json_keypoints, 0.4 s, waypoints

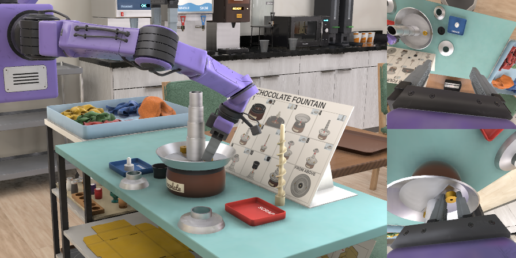R 495 -327 120, -33 28 -90, -67 -75 1, 25. L 534 -11 463, 0 0 -100, 0 100 0, 94. Base. Camera -310 -1543 537, 51 83 -23, 85 -53 0
{"right": {"points": [534.7, -361.1, 228.2, 510.5, -310.2, 119.9, 480.4, -343.9, 120.2]}, "left": {"points": [533.5, -10.6, 582.8, 533.8, 46.3, 462.7, 533.8, -67.7, 462.8]}, "base": [0.0, 0.0, 0.000]}

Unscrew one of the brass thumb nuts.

{"right": {"points": [541.9, -353.0, 231.5, 507.2, -311.0, 122.9, 488.5, -343.0, 122.8]}, "left": {"points": [534.4, -10.7, 582.2, 534.4, 46.2, 462.2, 534.4, -67.8, 462.3]}}
